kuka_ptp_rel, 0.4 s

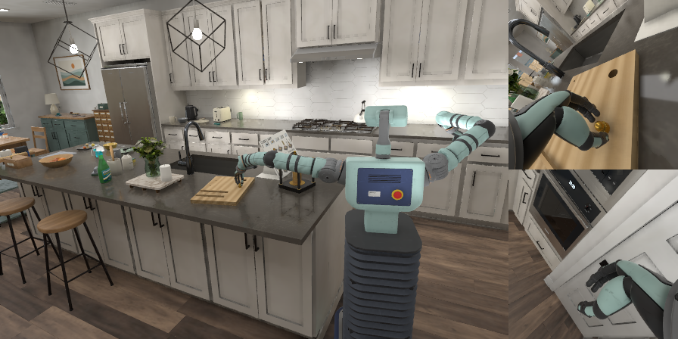R joints 125 82 -111 88 132 -132 162, 494 -459 252, 0 0 -100, -5 -100 0, 26, tips 13 19 105, 20 59 106, 6 58 105. L joints 32 100 -58 49 128 -42 16, 367 809 50, 0 0 -100, -68 -73 0, 28, tips 13 -19 104, 20 -60 105, 6 -59 105. Torso joints 254. Base. Camera -1515 196 786, 92 25 -31, 24 -97 -6

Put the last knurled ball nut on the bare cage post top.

R: GRIP(26.7)
L: PTP_REL {A1 -0.98, A2 -0.72, A3 -0.14, A4 0.08, A5 -0.10, A6 1.56, A7 -0.40}
L: GRIP(27.7)
